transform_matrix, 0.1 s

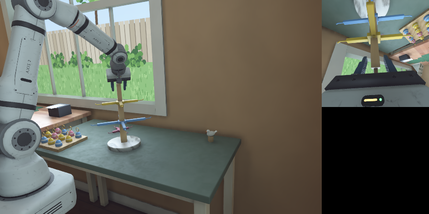R 626 62 313, 46 45 -77, -70 71 0, 48. Camera -278 -691 487, 84 48 -24, 48 -88 -5
matrix: -0.546 -0.701 0.460 0.626 -0.537 0.714 0.450 0.062 -0.643 -0.001 -0.766 0.313; gripper: 0.048

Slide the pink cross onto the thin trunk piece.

matrix: -0.549 -0.700 0.457 0.616 -0.537 0.714 0.450 0.053 -0.641 0.002 -0.768 0.329
